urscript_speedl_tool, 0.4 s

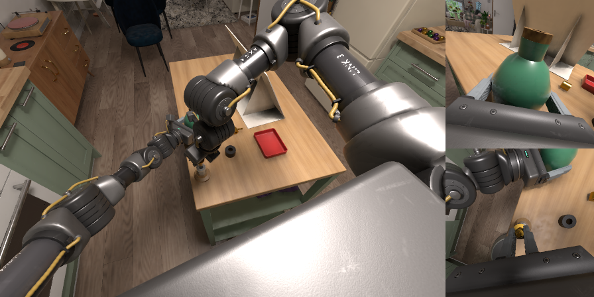R -76 519 334, -27 93 25, 68 0 73, 16. L -114 605 570, 53 22 82, 84 0 -55, 92. Base. Head -24 55. Camera 651, 0 82 58, 100 0 0

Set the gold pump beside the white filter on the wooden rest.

speedl(in_tool([-0.017, 0.001, 0.047, 0.00, 0.00, 0.00]), a=5) # right
rq_move(255) # right
speedl(in_tool([0.000, 0.000, 0.000, 0.00, 0.00, 0.00]), a=5) # left
rq_move(66) # left
set_base([0.000, 0.000, 0.000])
set_head([0.00, 0.00])
